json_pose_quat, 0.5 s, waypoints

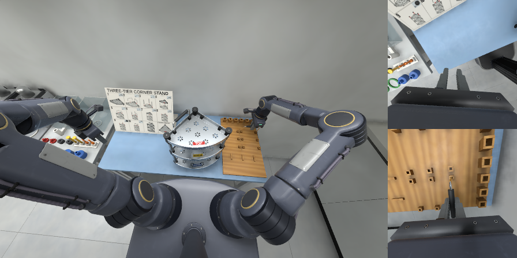R 549 -336 83, 0 0 -100, 100 0 0, 12. L 309 475 231, 0 0 -100, -50 -86 0, 20. Base. Camera 43 6 785, 55 4 -84, 8 -100 0
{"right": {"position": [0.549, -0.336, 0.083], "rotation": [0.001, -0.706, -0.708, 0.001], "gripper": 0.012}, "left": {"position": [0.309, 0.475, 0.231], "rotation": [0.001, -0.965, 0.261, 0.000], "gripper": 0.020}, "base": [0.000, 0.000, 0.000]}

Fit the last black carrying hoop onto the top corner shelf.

{"right": {"position": [0.545, -0.328, 0.125], "rotation": [-0.001, -0.713, -0.701, -0.002], "gripper": 0.000}, "left": {"rotation": [0.001, -0.965, 0.262, -0.001]}}
